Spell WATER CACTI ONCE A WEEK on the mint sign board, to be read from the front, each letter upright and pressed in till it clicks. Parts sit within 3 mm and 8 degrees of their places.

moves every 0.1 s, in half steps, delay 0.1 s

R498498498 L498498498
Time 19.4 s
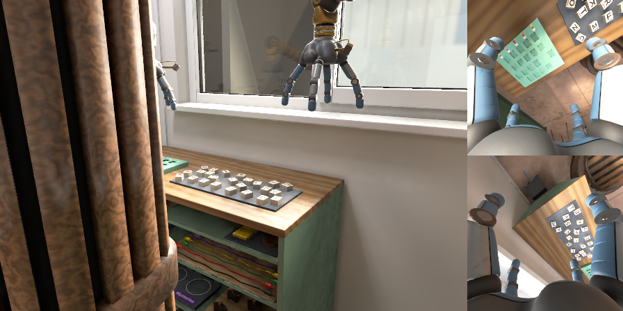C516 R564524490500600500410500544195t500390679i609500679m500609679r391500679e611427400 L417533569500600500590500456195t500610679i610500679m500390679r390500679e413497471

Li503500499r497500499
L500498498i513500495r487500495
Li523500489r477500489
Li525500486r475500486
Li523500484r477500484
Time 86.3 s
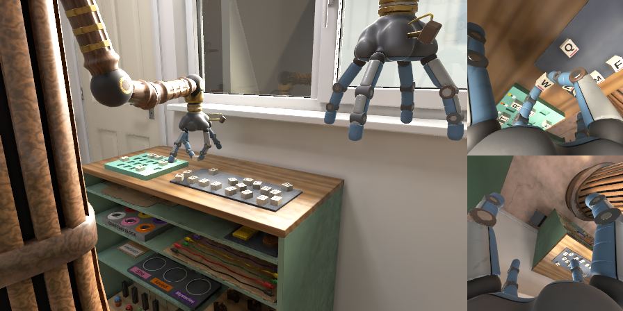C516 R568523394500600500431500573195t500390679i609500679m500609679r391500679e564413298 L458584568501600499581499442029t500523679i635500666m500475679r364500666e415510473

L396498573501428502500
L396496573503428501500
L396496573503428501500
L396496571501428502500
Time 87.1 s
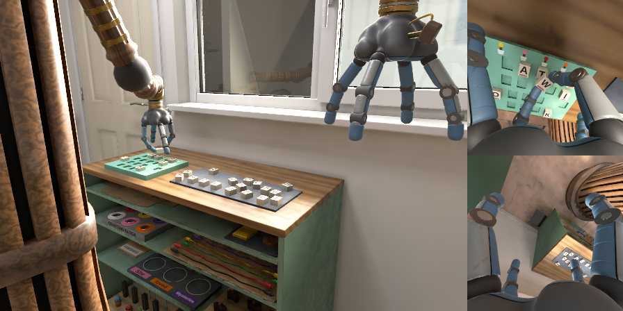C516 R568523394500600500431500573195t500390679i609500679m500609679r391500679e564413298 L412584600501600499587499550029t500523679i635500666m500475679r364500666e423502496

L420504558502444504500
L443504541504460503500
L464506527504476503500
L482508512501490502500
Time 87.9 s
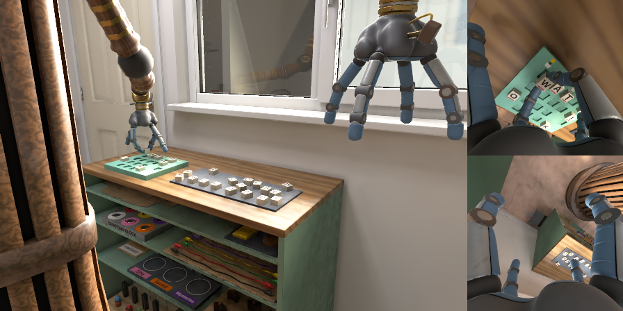C516 R568523394500600500431500573195t500390679i609500679m500609679r391500679e564413298 L395588612500600500559500581029t500523679i635500666m500475679r364500666e421493515

hold
L499512498
L500524500502498499500
L498520501
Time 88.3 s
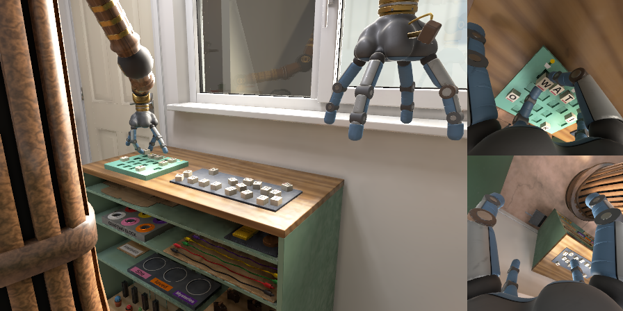C516 R568523394500600500431500573195t500390679i609500679m500609679r391500679e564413298 L396590612500600500559500581029t500523679i635500666m500475679r364500666e421493515

L499512498
L497508499500500500500
L497508499
hold
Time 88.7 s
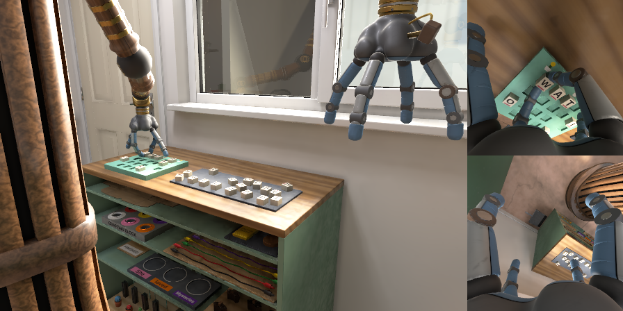C516 R568523394500600500431500573195t500390679i609500679m500609679r391500679e564413298 L396593613500600500559500581029t500523679i635500666m500475679r364500666e420493516

hold
hold
L499500498t500498499m500503499
L499502498t500499500m500501500
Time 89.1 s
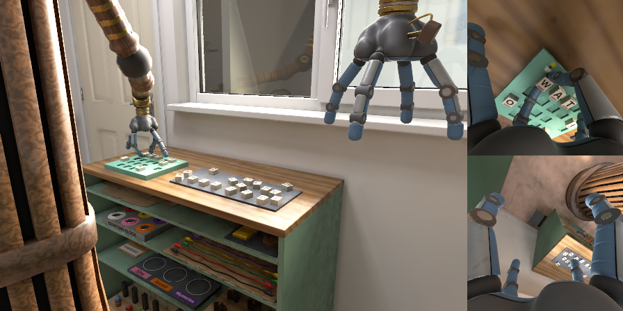C516 R568523394500600500431500573195t500390679i609500679m500609679r391500679e564413298 L396593613500600500559500581029t500523679i635500666m500475679r364500666e420492516

Lt500501500m500499500
Lt500502500m500498500
Lt500503500m500497500
L497498499
L497482499
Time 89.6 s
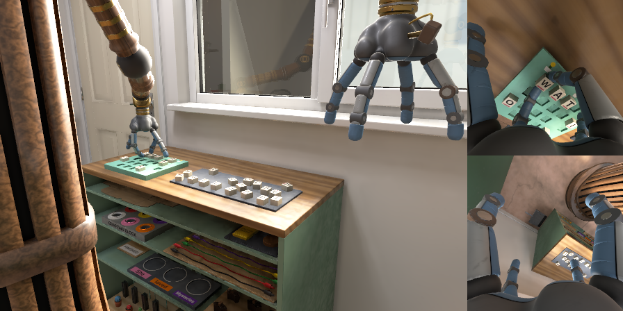C516 R568523394500600500431500573195t500390679i609500679m500609679r391500679e564413298 L396593613500600500559500581031t500524679i635500666m500474679r364500666e420492516

L501464497500502500500t500500501i511500491m500502500r490500492
L514460481500510500500t500497499i508500493m500504499r492500494
L532464462500520500500t500499500i509500492m500502500r491500493
L550470442500532500500m500501500
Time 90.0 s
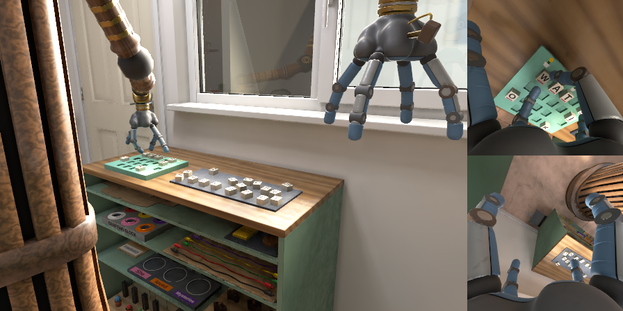C516 R568523394500600500431500573195t500390679i609500679m500609679r391500679e564413298 L397587611500600500561500579032t500525679i642500661m500474679r358500661e422494512

L566476425499542498500i503500498
L575488413497550499500
L578496409497552499500
L579500411497552499500
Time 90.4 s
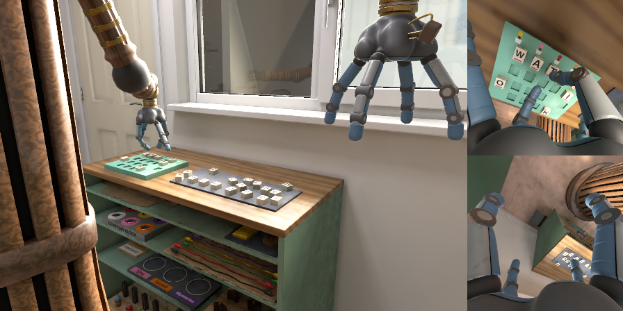C516 R568523394500600500431500573195t500390679i609500679m500609679r391500679e564413298 L411582596499600501582500557031t500525679i647500657m500474679r354500658e422504492

L579500411497552499500
L578500409496552497500
L579500408496552497500
L579500408498552496500
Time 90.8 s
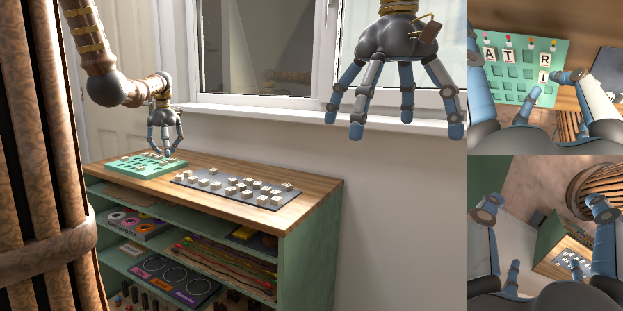C516 R568523394500600500431500573195t500390679i609500679m500609679r391500679e564413298 L429581576499600501598501520031t500525679i646500657m500474679r354500657e410511473

L579502411498550496500
L569510418496546497500
L560518430496540497500
L544526448496530497500
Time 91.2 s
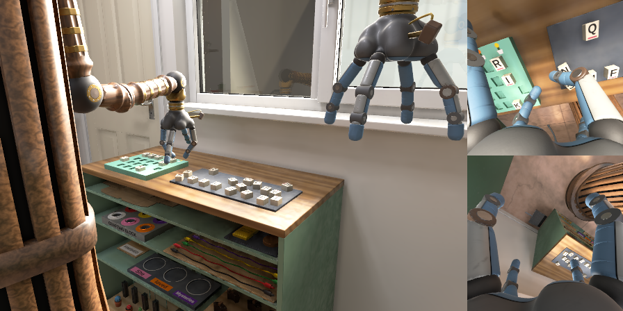C516 R568523394500600500431500573195t500390679i609500679m500609679r391500679e564413298 L446582556499600501598501483031t500525679i646500657m500474679r354500657e397513464

L527530467497518499500
L514524483499508498500
L502516495
hold
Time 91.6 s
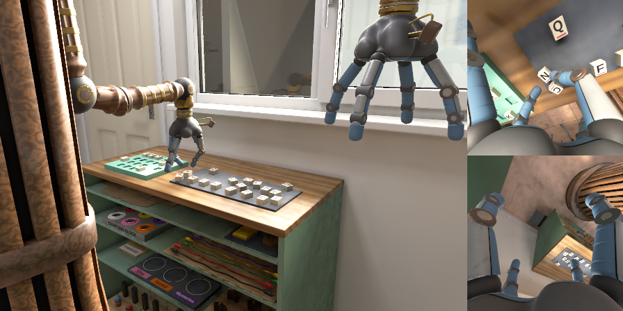C516 R569524394500600500431500573195t500390679i609500679m500609679r391500679e564413298 L453588548499600501595501467031t500525679i646500657m500474679r354500657e394513462

hold
hold
hold
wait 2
L497520499500502500500
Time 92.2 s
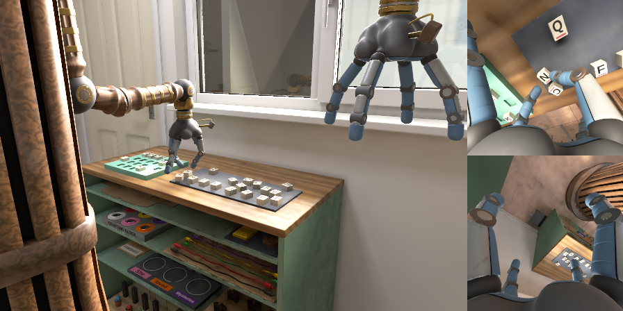C516 R568523394500600500431500573195t500390679i609500679m500609679r391500679e564413298 L453588548500600500595500467031t500525679i646500657m500474679r354500657e394513462

L497538499
L498532501
L498516501t500497500m500502500
Lt500495500m500505500
